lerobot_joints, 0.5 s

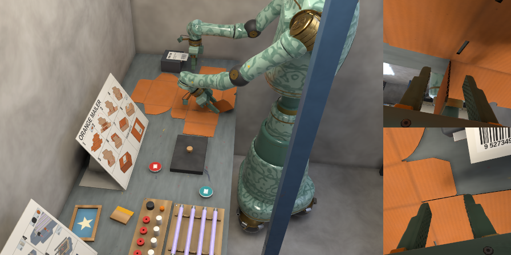R joints 34 5 -11 65 53 -115 48, 509 -206 875, 0 9 -100, -2 -100 -9, 45. L joints 44 -1 -46 35 104 -135 81, 352 94 841, -69 -8 -72, 9 -100 3, 45. Torso joints 458. Base. Camera 251 1500 1968, 12 -74 -67, -99 -16 1
{"right_j1.pos": 33.6, "right_j2.pos": 4.5, "right_j3.pos": -11.0, "right_j4.pos": 65.0, "right_j5.pos": 53.1, "right_j6.pos": -115.1, "right_j7.pos": 48.0, "right_grip.pos": 41, "left_j1.pos": 43.7, "left_j2.pos": -1.0, "left_j3.pos": -46.1, "left_j4.pos": 34.7, "left_j5.pos": 103.8, "left_j6.pos": -135.2, "left_j7.pos": 80.9, "left_grip.pos": 41, "t1.pos": 457.9, "forward.pos": 0.0, "left.pos": 0.0, "turn_left.pos": 0.0}

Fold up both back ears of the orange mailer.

{"right_j1.pos": 33.7, "right_j2.pos": 4.6, "right_j3.pos": -11.1, "right_j4.pos": 64.7, "right_j5.pos": 53.0, "right_j6.pos": -114.9, "right_j7.pos": 47.8, "right_grip.pos": 41, "left_j1.pos": 44.6, "left_j2.pos": 5.7, "left_j3.pos": -45.2, "left_j4.pos": 51.9, "left_j5.pos": 98.3, "left_j6.pos": -132.1, "left_j7.pos": 82.4, "left_grip.pos": 41, "t1.pos": 458.0, "forward.pos": 0.0, "left.pos": 0.0, "turn_left.pos": 0.0}
